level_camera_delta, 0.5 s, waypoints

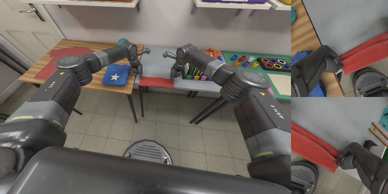R 184 535 470, -12 85 -51, 12 52 84, 0, tips 15 39 125, 18 52 126, 7 45 63, -10 43 56, -22 42 51. L -38 535 504, 15 83 -54, -12 -53 -84, 0, tips 16 -39 125, 17 -53 126, 7 -45 63, -10 -43 56, -22 -42 51. Base. Head 8 54. Camera 555, -1 85 53, 100 1 0

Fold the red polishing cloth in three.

R500496502500500500501t502515495i501486495m500500500r500500500l500500500 L500496504500500500500t501486495i502515494m500500500r500500500l500500500 B501500500 E499496
